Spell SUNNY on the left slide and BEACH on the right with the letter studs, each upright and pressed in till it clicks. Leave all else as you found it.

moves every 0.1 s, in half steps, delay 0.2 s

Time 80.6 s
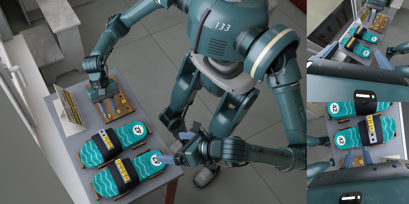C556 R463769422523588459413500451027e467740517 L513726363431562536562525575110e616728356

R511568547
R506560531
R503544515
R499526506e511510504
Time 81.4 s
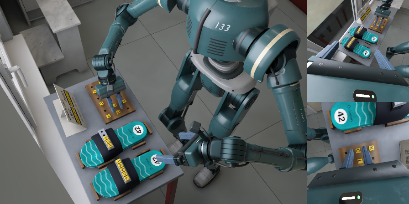C556 R466787435522588459412500452027e474742530 L513726363431562536562525575110e616728356

R503510499
R505520498499500497500
R505524498
R503518499
R502512501
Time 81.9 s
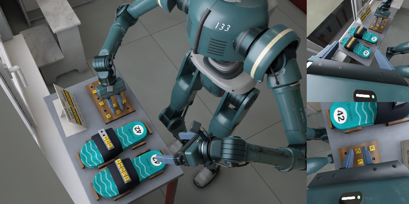C556 R466789435523588458412500452027e475743530 L513726363431562536562525575110e616728356

R500504500
hold
R498498499500500500473
R500500500
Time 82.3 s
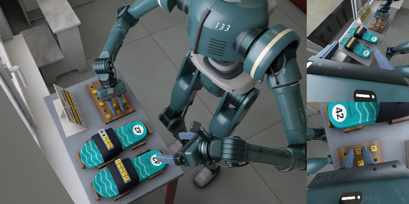C556 R466791435523588458412501452027e475743530 L513726363431562536562525575110e616728356

hold
hold
hold
hold
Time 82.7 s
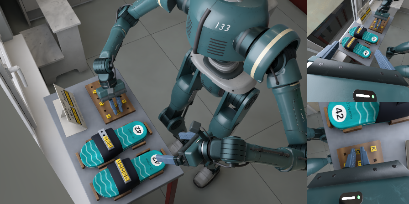C556 R466791435523588458412501452015e475743530 L513726363431562536562525575110e616728356

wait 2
R500482500
R500458500
R497428496
R496412491
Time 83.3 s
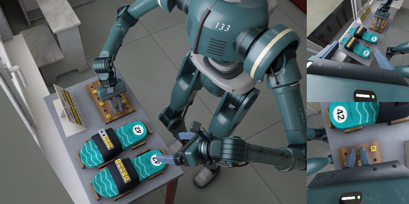C556 R466787435523588458412500452014e474742530 L513726363431562536562525575110e616728356

R485412469500498500500
R475424443500496500500
R466456417
R458484402500498500500
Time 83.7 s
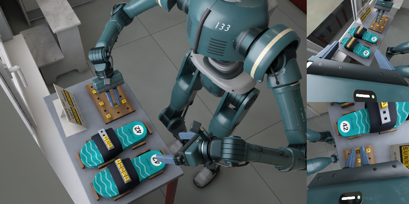C556 R463770429524588459413500451014e468739523 L513725363431562536562525575110e616728356

R458504402e489498396
R462510412499498502500e497496407
R473516437
R482518458
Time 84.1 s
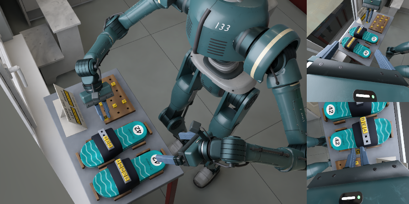C556 R455769410525588459414501449014e465738501 L513726363431562536562525575110e616728356

R490512481
R497504494
hold
hold
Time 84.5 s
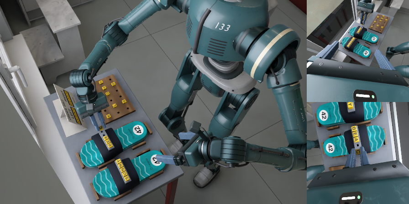C556 R453771404524588459414500449014e465737496 L513726363431562536562525575110e616728356

R506504494
R510506485
R514510478
R512512479
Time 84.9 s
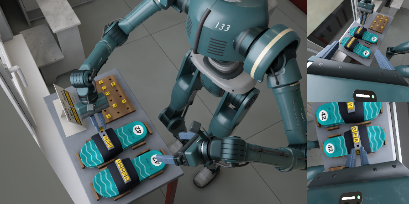C556 R454772403524588459414500449014e465737495 L513726363431562536562525575110e616728356

R508516486
R503516495
R503516499500498500500
R504516497
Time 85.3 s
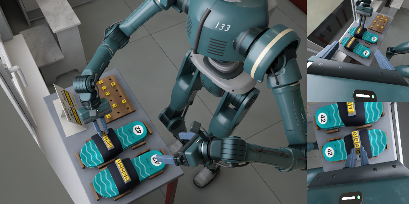C556 R456775400524588459414500449014e466738492 L513726363431562536562525575110e616728356

R502520496
R504526497
R505532496
R506536494
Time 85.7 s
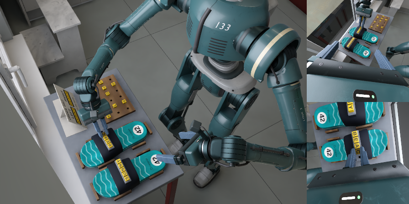C556 R456775399524588458414500449014e466738492 L514725363430562536562526575110e616728356

R506536494
hold
R505534496
hold
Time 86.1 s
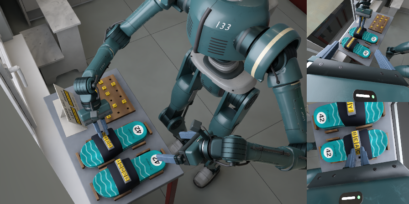C556 R456776399524588458414499449015e467738492 L514725363430562536561526575110e616728356

hold
R504524497
R503516499
R502506501
R502498501
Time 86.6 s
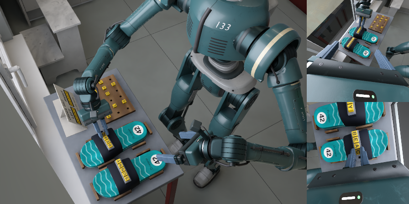C556 R456776399525587458414500449014e466738492 L514725363430562536561526575110e616728356

R502496501
hold
hold
R501496503502500501513
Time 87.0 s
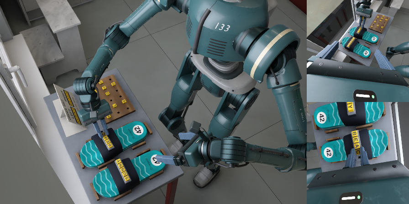C556 R456776399525588459414500449014e466738492 L513726363431562536562525575110e616728356

hold
hold
hold
R500490500
R499470502
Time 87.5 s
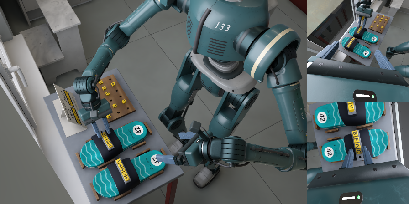C556 R456775400525588459414500449027e466738493 L514725363431562536562525575110e616728356

R497458521
R493464553500502500500
R492478585e495506575
R490490600
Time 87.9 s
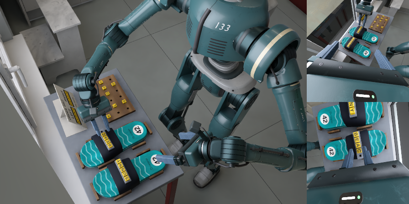C556 R456769403524588459414500449027e464737497 L514726363431562536562525575110e616728356

R490498604
R489502606501502498500
R489504606
R489506606
